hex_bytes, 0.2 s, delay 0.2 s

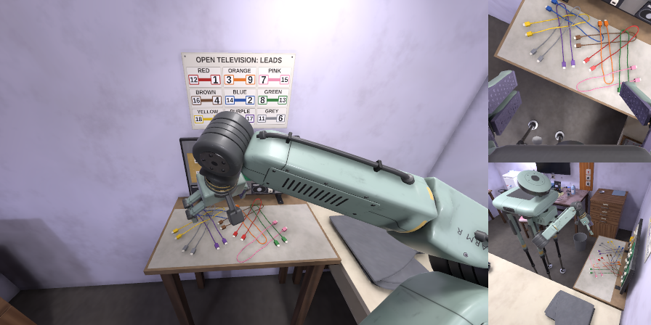R -67 292 331, -16 86 48, 89 -8 45, 120. Base. Head -3 27. Camera 566, 0 45 89, 100 0 0

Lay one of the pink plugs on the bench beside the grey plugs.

7708ED80679E77196E001800800800800800
